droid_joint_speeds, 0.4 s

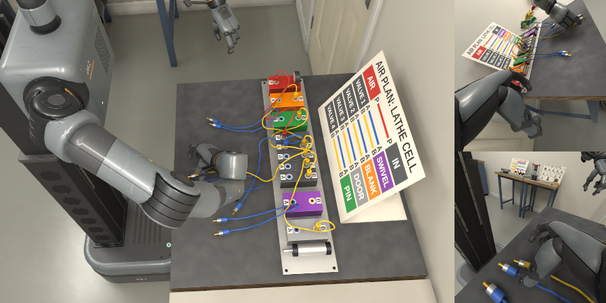R joints 71 52 -120 93 -27 44 90, 323 -82 24, -46 -5 -89, -18 98 4, 39, tips 17 9 116, 27 84 117, 6 44 75, -13 40 67. L joints 78 103 -124 107 -20 27 80, 438 354 122, 0 1 -100, -57 82 1, 39, tips 17 -8 116, 27 -85 117, 6 -44 75, -13 -40 66. Torso joints 721. Base. Camera 452 -737 1137, -2 54 -84, 100 -4 -5

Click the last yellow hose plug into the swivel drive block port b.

[-0.06, -0.11, 0.01, -0.08, 0.01, -0.04, -0.01, 0.59, 0.000, 0.000, 0.000, 0.000, 0.000, 0.000, 0.000, 0.000, 0.000, 0.000, 0.000, 0.000, 0.00, 0.00, 0.00, 0.00, 0.00, 0.00, 0.00, 0.58, 0.000, 0.000, 0.000, 0.000, 0.000, 0.000, 0.000, 0.000, 0.000, 0.000, 0.000, 0.000, 0.000, 0.000, 0.000, 0.000]
